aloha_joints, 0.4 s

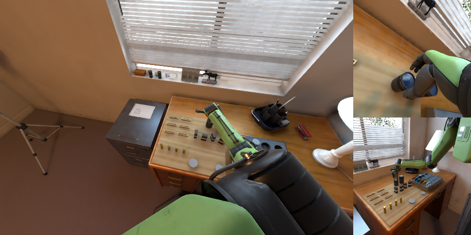R joints 11 33 72 -66 50, 483 -509 95, -11 -7 -99, 59 -81 0, 62, tips 15 8 124, 23 85 126, 6 85 125, -10 41 66. Torso joints 824. Base. Head -28 52. Camera 116 -35 812, 54 -29 -79, -47 -88 0
[0.199, 0.580, 1.259, -1.152, 0.871, 0.64, 0.015, 0.008, 0.124, 0.023, 0.085, 0.126, 0.006, 0.085, 0.125, -0.010, 0.041, 0.066, 0.824, 0.000, 0.000, 0.000, -0.488, 0.907]

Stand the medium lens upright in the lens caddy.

[0.198, 0.562, 1.182, -1.044, 0.824, 0.48, 0.015, 0.016, 0.124, 0.023, 0.077, 0.126, 0.006, 0.076, 0.125, -0.010, 0.041, 0.065, 0.824, 0.000, 0.000, 0.000, -0.485, 0.907]
